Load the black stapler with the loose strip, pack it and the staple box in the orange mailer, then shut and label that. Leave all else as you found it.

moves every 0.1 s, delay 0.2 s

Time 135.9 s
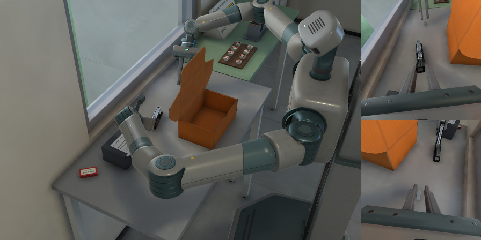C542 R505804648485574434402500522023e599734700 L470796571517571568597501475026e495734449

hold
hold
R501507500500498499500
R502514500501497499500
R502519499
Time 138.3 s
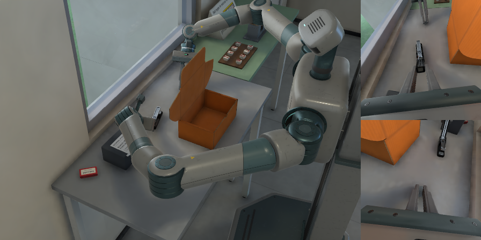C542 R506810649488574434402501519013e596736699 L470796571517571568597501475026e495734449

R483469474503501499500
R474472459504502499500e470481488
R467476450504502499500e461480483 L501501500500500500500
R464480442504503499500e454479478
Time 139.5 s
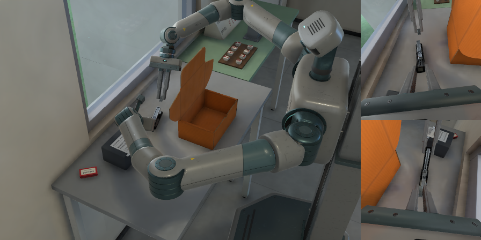C542 R480793603486581443403501524013e565721681 L470796571517571568597500475026e495735449

R495522491e489510492
R499517497e494508496
R501510499e497505498
R501503499
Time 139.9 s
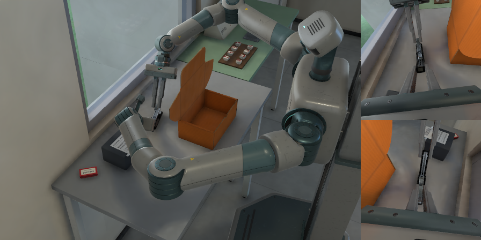C542 R478799600486581443403501524013e560723677 L470796571517571568597500475026e495735449

hold
hold
R501503500
R501507501500501500500
R501509501
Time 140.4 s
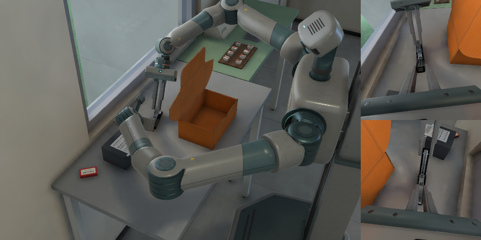C542 R478800600486581443403500525013e560723677 L470796571517571568597501475026e495735449

R501509501
R501506501
hold
hold
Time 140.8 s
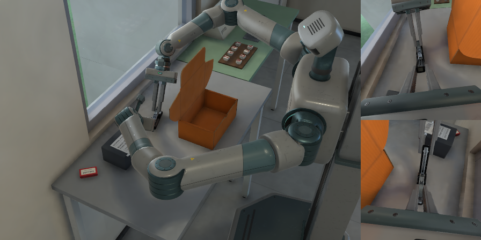C542 R478803600486581443403501525013e560725677 L470796571517571568597500475026e495735449

R501501501500500500517
hold
hold
hold
hold
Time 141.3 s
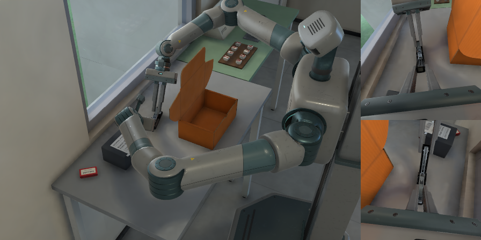C542 R478803600486581443403501525013e560725677 L470796571517571568597500475026e495735449

hold
hold
hold
R501499500500500501516
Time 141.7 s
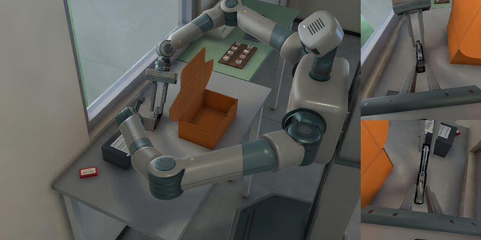C542 R478803600486581443403501525030e560725677 L470796571517571568597500475026e495735449

R502502502495500502500
R503506505490500503500
R504510509485500504500
R504511511482500505500
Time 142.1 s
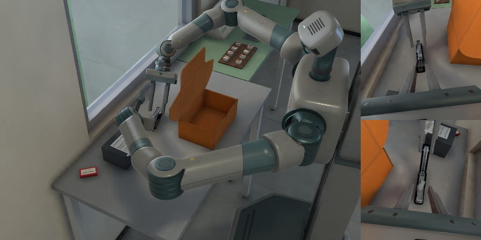C542 R478804600484578440403500525046e562728679 L470796571517571568597501475026e495735449

R504512512481500506500
R504511512480500506500
R504511512481500506500
R503510511482501505500
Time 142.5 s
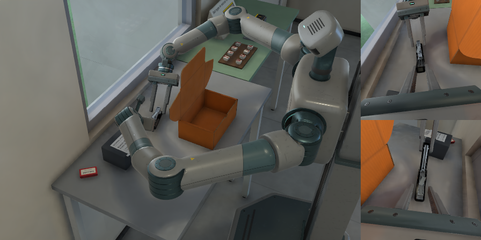C542 R479808604481562424403500525046e568743685 L470796571517571568597500475026e495735449

R503507508487501504500
hold
R501500501497500501500
hold
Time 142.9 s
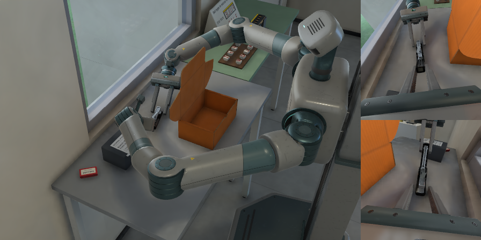C542 R479810607478551417403500525046e574754686 L470796571517571568597500475026e495735449

hold
R501499500500500500460
R501499500500500500460
R501499500500500500467
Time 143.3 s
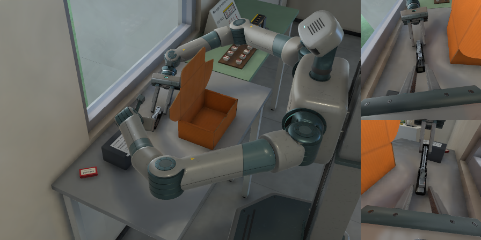C542 R479810607478550416403500525033e574755686 L470796571517571568597500475026e495735449

hold
hold
hold
R501499500500500500513
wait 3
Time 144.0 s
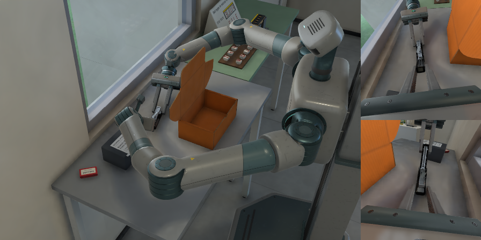C542 R479810607478550416403500525046e574755686 L470796571517571568597500475026e495735449

R500495496499502501500
R499487489496505502500
R497479483493508504500
R496474478491510505500
R495473478489512506484
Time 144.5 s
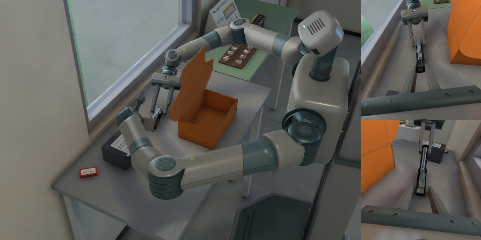C542 R479809605475548416404500528046e575755687 L470796571517571568597500475026e495735449

R494478481487514507500e518516506
R494486486487514507486
R496497492490512506500
R498503496493508504500
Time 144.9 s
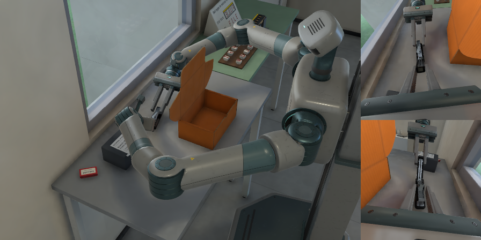C542 R477801599462536415408498540022e580759690 L470796571517571568597501475026e495735449

hold
hold
R500500499499501501500
hold
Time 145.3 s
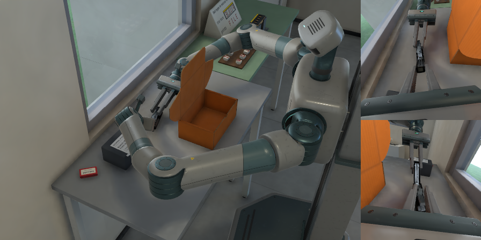C542 R476802597453528416413497548022e583764690 L470796571517571568597500475026e495735449

hold
hold
R501498500
R501498500500500500497
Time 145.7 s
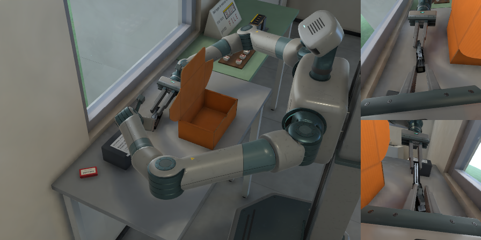C542 R476802597452527416413497549022e583765690 L470796571517571568597500475026e495735449

hold
R501498500500500500497
hold
R501499500500500500497
hold
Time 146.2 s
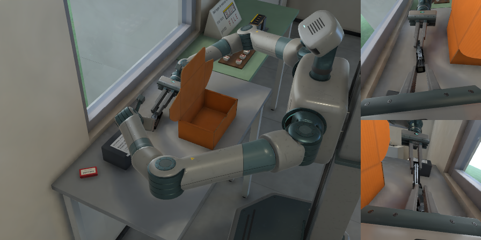C542 R476802597452527416413497549016e584764690 L470796571517571568597500475026e495735449

R500499500500500500497
hold
R501499499500500500497
R501499499
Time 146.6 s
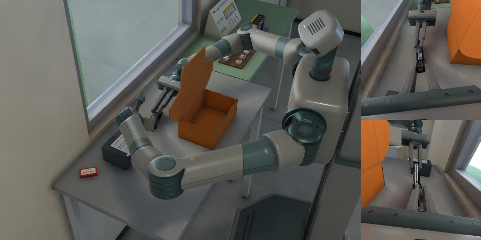C542 R476802597452527416413498549012e584764690 L470796571517571568597500475026e495735449

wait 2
R501489500500501499500
R501480502499501496500
R502476505495504487500
R504480509490506477500
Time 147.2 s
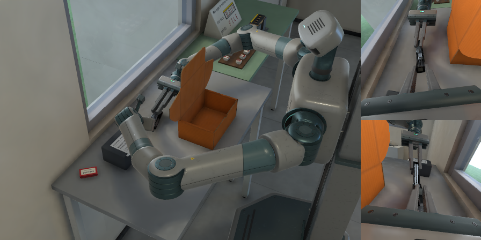C542 R476798598452528417413500550012e584763690 L470796571517571568597500475026e495735449

R505484512486509468500
R506486515484511462500
R506487516483512459500
R506489516483512458500e494462502
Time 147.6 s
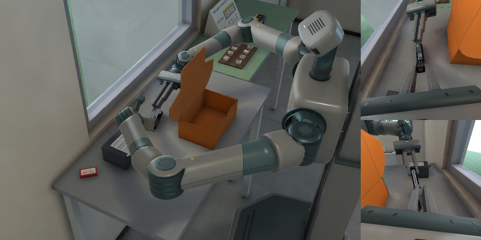C542 R477794601454531417422530554012e583753692 L470796571517571568597501475026e495735449

R506492516483513458500e495465501
R506494516484514458500e495466500
R506497516485515459500e496468500
R506499517485516459500e495470498 Le499504503
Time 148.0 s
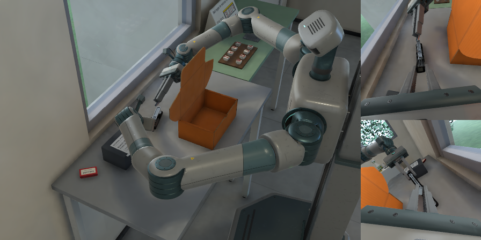C542 R479791606458537417458573554012e583741693 L470796571517571568597500475026e495735449

R506501516485516459500
R506501516485516458500
R507502516486517458500
R507503516487518459500
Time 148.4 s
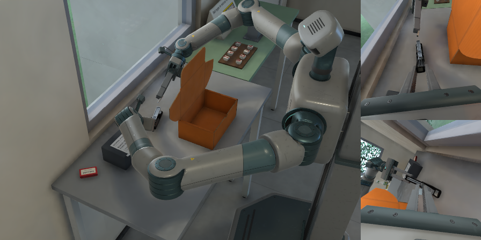C542 R481791611461541417498589545012e582732693 L470796571517571568597500475026e495735449

R506504516487518459500
R506506516488519459500
R506506517488519459500e494487495
R506507517488520459500e496494497
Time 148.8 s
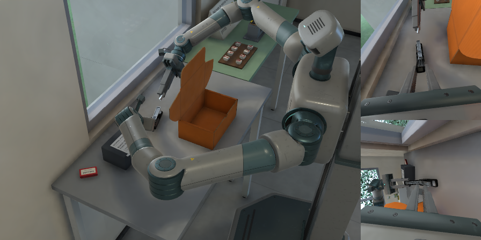C542 R482793616465546418546584528012e580725692 L470796571517571568597501475026e495736449

R507507516489520459500e498502499
R506508516489521459500e498503499
R507509516490522459500e497504499
R506511516490522460500e497506499
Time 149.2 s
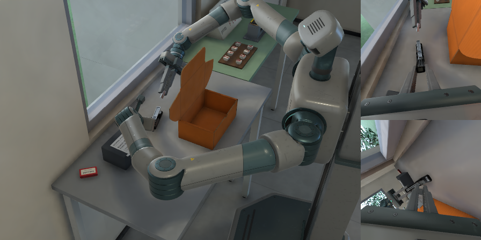C542 R484795622470551420582557506012e580723691 L470796571517571568597500475026e495736449

R506515515491521462500e497509499
R506520514492519466500e494512498
R505527511494516473500e494516498
R504531507496511480500e493519497
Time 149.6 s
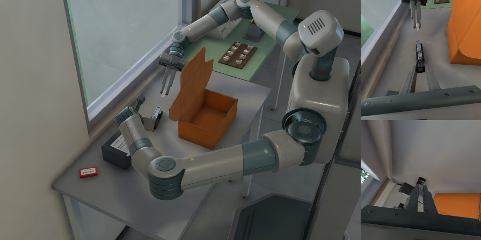C542 R486801627474556421597514478012e580725692 L470796571517571568597500475026e495736449

R502528504498507488500e492520497
R501522502e491515496
R501513500 Le499499502
hold
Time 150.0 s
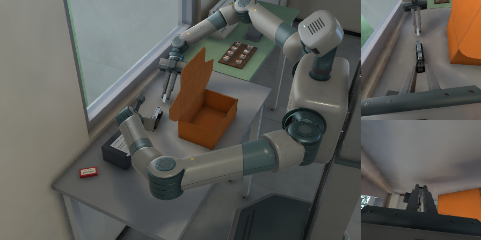C542 R486809629476557422596500471012e578730691 L470796571517571568597500475026e495736449

hold
R501500500
hold
hold
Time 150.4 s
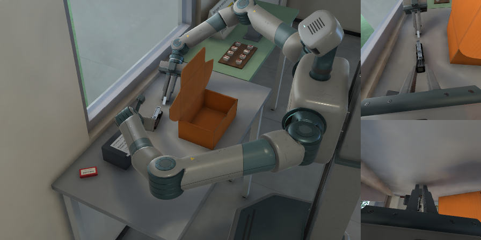C542 R486811629476557422596500470012e577731691 L470796571517571568597500475026e495735449

hold
R500500500
hold
R501500500500500500507
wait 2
R500500499
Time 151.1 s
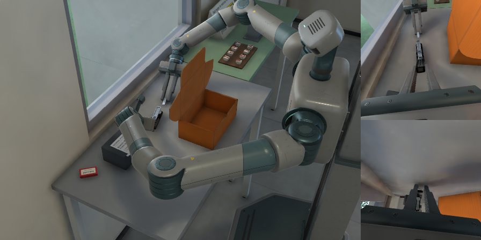C542 R486811629476557422596500470019e577731691 L470796571517571568597501475026e495735449

hold
hold
R500493499501498502500
R500486499503495506503
R501482498506488514500
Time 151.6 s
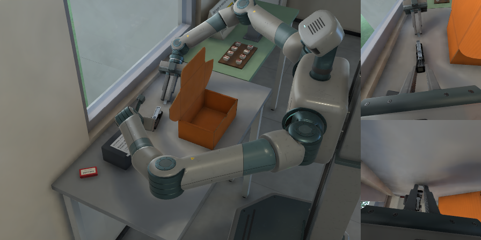C542 R486810629476557422596501471020e577731691 L470796571517571568597500475026e495735449

R502483498509481523500
R502486498512475529500
R501487498513472533500
R500488498513470534500
